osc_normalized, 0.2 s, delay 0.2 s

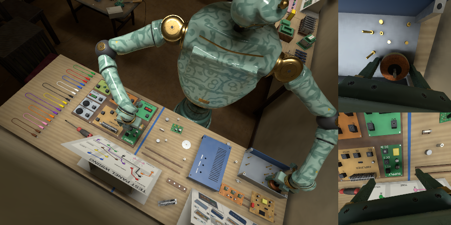R 394 -313 130, 0 1 -100, 0 100 1, 110. L 375 529 30, 0 0 -100, 32 95 0, 80. Base. Camera 685 -91 1034, -45 -7 -89, -33 94 10

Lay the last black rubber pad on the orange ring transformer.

[0.000, 0.000, 0.000, 0.000, 0.000, 0.000, -1.00, 0.000, -0.001, 0.138, 0.000, 0.001, 0.006, -0.45, 0.000, 0.000, 0.000]
